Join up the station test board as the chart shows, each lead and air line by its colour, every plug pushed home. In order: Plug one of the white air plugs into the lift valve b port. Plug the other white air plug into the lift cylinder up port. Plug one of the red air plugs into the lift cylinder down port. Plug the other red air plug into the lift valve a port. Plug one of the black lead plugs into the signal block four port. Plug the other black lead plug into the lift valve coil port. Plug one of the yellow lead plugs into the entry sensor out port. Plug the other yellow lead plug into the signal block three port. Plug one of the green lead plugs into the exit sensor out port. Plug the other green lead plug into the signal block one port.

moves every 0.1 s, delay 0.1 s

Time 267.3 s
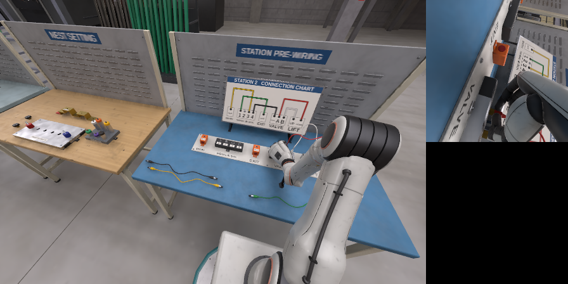C546 R610683406566540563433494574000t523551655i526579657m509564588r485562579l469559572e572560305

hold
R500501499
R500497501
R500496501
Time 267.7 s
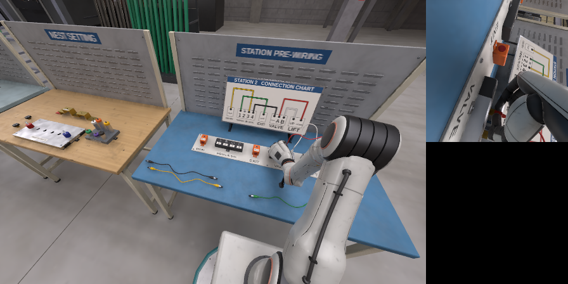C546 R609683406566541563433494574000t524551655i526579657m509564588r485562579l469559572e572560305

hold
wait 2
Rt502512494i502489494
R500498501t499500500i500499500l500500501
Rt500499500i500501500l500500501
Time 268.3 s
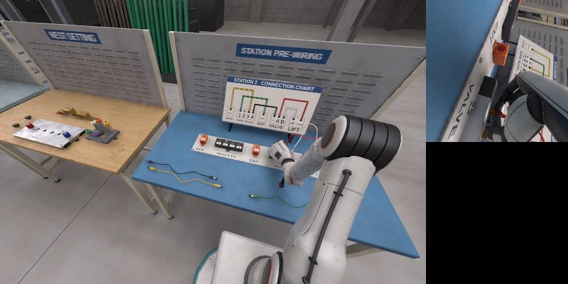C547 R609683406566541563433495574000t524551655i526579657m509564588r485562579l469559572e571560305

R500498500t500498500i500502500l501500500
Rt500498500i499503500l501500500
Rt500497500i500503500
Rt500491501i499509500m500498506r500497504l501497503
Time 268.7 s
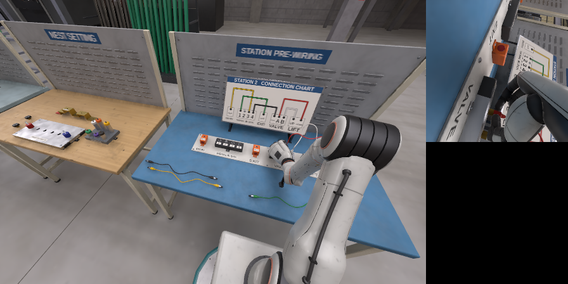C546 R609682406566540563433494574004t524548655i526581657m509564588r485562579l468559572e571560305

Rt500490500i499510499m500499508r500498504l500498504
Rt500495500m500499508r500497509l501498508
Rt500500499m500500509r500499506l501500505
Rm500499508
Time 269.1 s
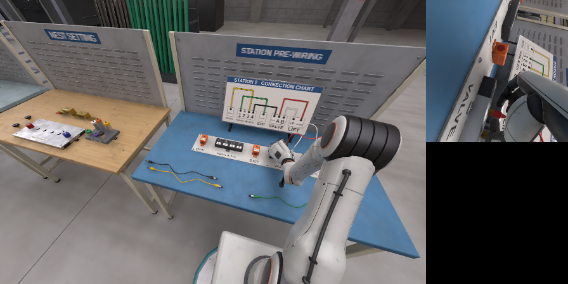C547 R609682406566540563433494574016t524539655i525592656m509563597r486558587l469556579e571560305

Rm500499506r500500503l501500502
R497498496m500500503l500500502
R492494492r500500503l500500502
R485487485r500500503l500500502
